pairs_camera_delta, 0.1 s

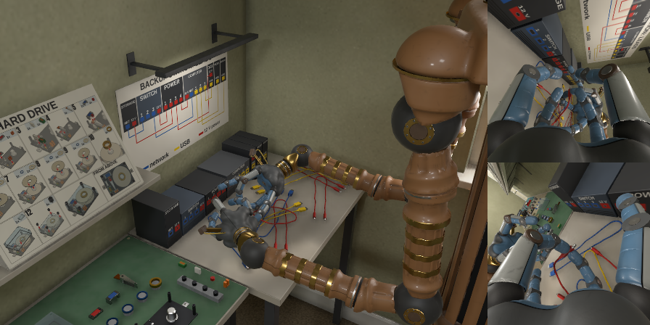R -18 132 1606, -79 56 -25, 32 73 60, 3, tips 0 -11 161, 116 0 177, 0 12 161, -116 0 177. L -63 151 1515, -33 -32 89, -54 -70 -46, 43, tips 0 31 179, 31 0 179, 0 -31 179, -32 0 179. Base. Camera 1011, 0 -87 -49

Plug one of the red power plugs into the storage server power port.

R: position x=-7 y=-21 z=+9 rotation rx=-7.0 ry=-6.1 rz=+12.0 grip=-3 thumb thumb_x=+0 thumb_y=+12 thumb_z=-11 index index_x=+0 index_y=+0 index_z=+0 middle middle_x=+0 middle_y=-18 middle_z=-16 ring ring_x=+0 ring_y=+0 ring_z=+0 | L: position x=+28 y=-4 z=+15 rotation rx=+8.5 ry=+4.9 rz=-4.8 grip=+1 index index_x=+0 index_y=+0 index_z=+0 middle middle_x=+0 middle_y=+0 middle_z=+0 ring ring_x=+0 ring_y=+0 ring_z=+0 | base forward=+0 left=+0 turn_left=+0.0
